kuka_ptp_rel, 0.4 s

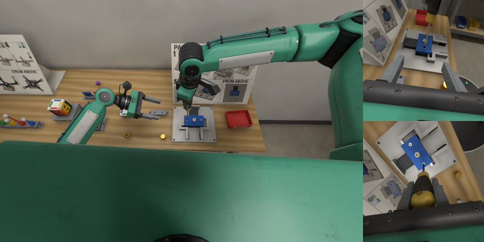R joints 91 20 -101 114 86 -80 25, 447 -2 194, 0 0 -100, -93 36 0, 33. L joints 3 37 -16 116 92 -69 119, 444 135 133, 6 -90 -43, -100 -6 0, 74. Torso joints 709. Base. Head 4 63. Camera 117 5 679, 45 3 -89, 6 -100 0

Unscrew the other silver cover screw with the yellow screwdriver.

R: PTP_REL {A1 2.16, A2 -0.30, A3 -1.49, A4 0.29, A5 1.27, A6 1.50, A7 -46.92}
R: GRIP(0.2)
L: PTP_REL {A1 0.31, A2 0.22, A3 0.06, A4 0.45, A5 0.12, A6 -0.08, A7 0.68}
SET_torso({t1 -4.8})
